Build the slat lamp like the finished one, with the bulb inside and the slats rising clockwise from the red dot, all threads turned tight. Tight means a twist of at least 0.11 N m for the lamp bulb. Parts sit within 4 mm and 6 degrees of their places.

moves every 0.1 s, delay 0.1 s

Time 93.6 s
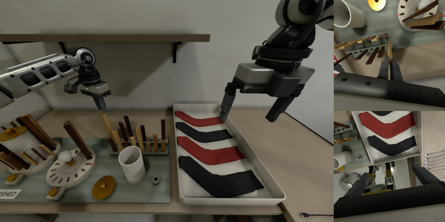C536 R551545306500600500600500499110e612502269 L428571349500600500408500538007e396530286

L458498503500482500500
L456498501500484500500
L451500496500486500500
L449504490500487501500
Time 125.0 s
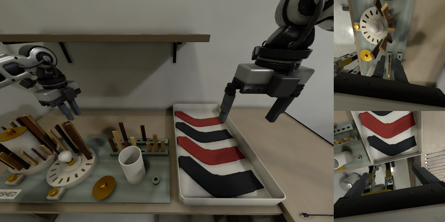C536 R551545306500600500600500499110e612502269 L410570337500600500515500599022e383529271

L547519502500491500500e512503516
L546522501500492500500e513504516
L542526500500494500500
L537526500500496499500
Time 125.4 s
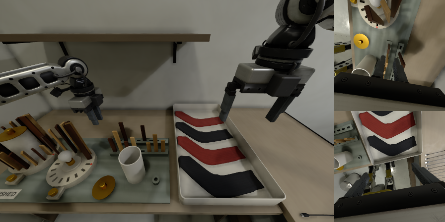C536 R551545306500600500600500499110e612502269 L430578338500600500503500600022e389530279

L525523500
L514517500
L505509500501500500500
hold
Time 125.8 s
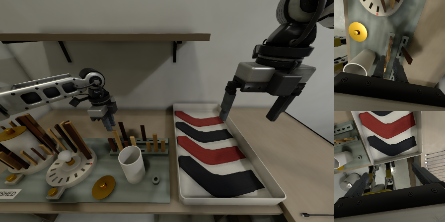C536 R551545306500600500600500499110e612502269 L440586338500600500500500600022e393533283

hold
L500500500
L500501500
L500508499
L500514499
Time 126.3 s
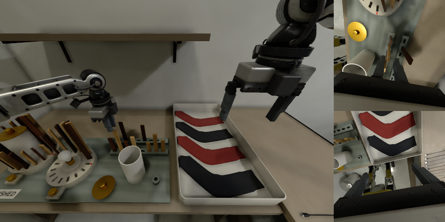C536 R551545306500600500600500499110e612502269 L440587338500600500500500600022e393533283

L500516500
L500514500
hold
L500502500
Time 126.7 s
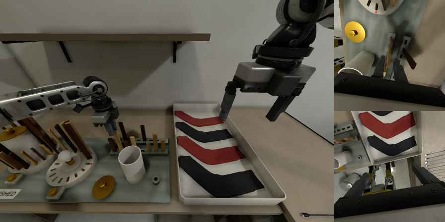C536 R551545306500600500600500499110e612502269 L440593338500600500500500600022e393536283

L500500500
L500500500500499500478
hold
hold
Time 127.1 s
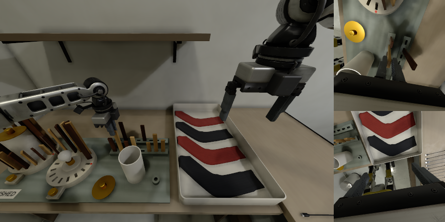C536 R551545306500600500600500499110e612502269 L440593338500600500500500600007e393536283

hold
L500494500
L500482500
L497474491
L491473476
